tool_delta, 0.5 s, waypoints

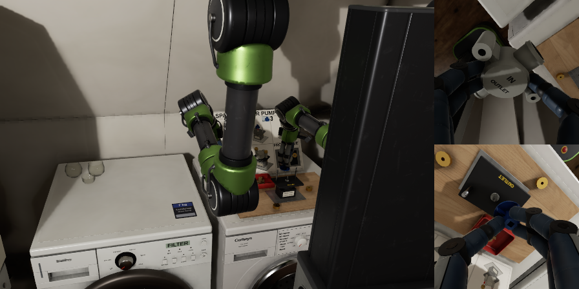R 291 606 1246, -5 100 -8, -50 -9 -86, 5, tips 0 -10 145, 12 12 146, -12 13 146. L 11 532 1047, 15 98 -9, 51 0 86, 48, tips 0 32 145, 12 -33 147, -12 -33 147. Base. Camera 772, 1 40 92, 100 -3 0

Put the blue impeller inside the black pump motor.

R508483523501500497495t500506497i500494498m500496498 L500500500500500500485t500492499i500506499m500507499 B500500500
